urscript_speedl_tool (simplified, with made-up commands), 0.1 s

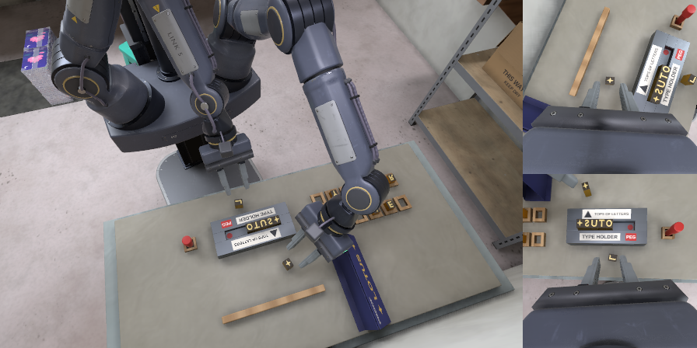R -63 626 311, 19 86 -47, -93 0 -37, 36. L 80 642 151, -45 85 -29, -54 0 84, 36. Base. Camera 723, 0 88 48, 100 0 0

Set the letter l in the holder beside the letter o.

right: speedl(in_tool([-0.039, -0.002, -0.003, -0.31, -0.01, 0.55]), a=5)
right: rq_move(172)
left: speedl(in_tool([0.000, 0.000, 0.000, 0.00, 0.00, 0.00]), a=5)
left: rq_move(172)
set_base([0.000, 0.000, 0.00])
